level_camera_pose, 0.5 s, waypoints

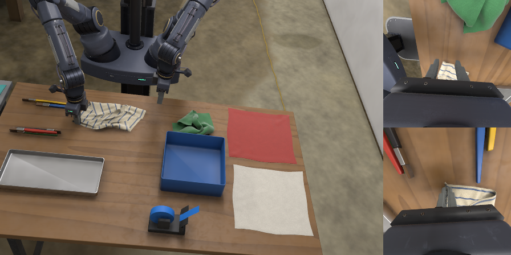R -312 1234 1144, 0 100 -1, 14 1 99, 2. L 12 1141 1227, -9 100 0, -3 0 -100, 40. Base. Camera 1248, 9 73 68, 99 -12 0
R422808536500600499514501599002 L503785557491600500497500400040 B500500500

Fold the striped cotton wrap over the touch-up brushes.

R424801537500600499511501599000 L504784556483598501497500400047
